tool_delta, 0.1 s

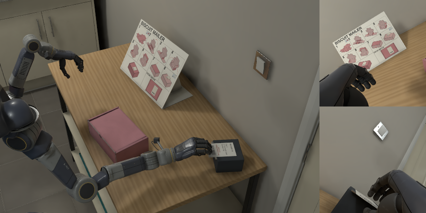R 186 1193 1115, 85 50 18, 49 -86 10, 22, tips 15 28 125, 21 65 126, 4 66 125, -12 66 122, -28 68 109. L -401 1070 1493, 24 97 -6, -83 18 -52, 50, tips 15 -14 124, 21 -80 125, 4 -79 126, -13 -80 121, -28 -82 109. Base. Camera 2092, 0 65 76, 100 0 0

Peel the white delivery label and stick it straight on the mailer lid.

R499507513500500500501t500500500i500500500r500501500l500500500 L500500500500500500501t500499500i500500500m500500500r500500500l500500500 B500500500
